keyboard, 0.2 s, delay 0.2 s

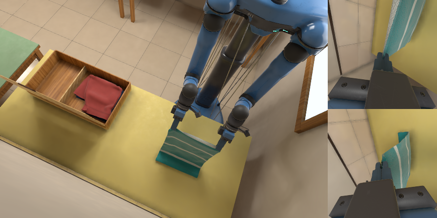R 149 1036 333, -26 77 -58, 31 63 71, 5. L 382 1037 228, -26 77 -58, 32 64 70, 3. Base. Camera 1403, 8 92 39, 100 -9 0

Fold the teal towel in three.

R> d8 f19 w19 i1 x5 L> d8 f19 w19 i1 x3
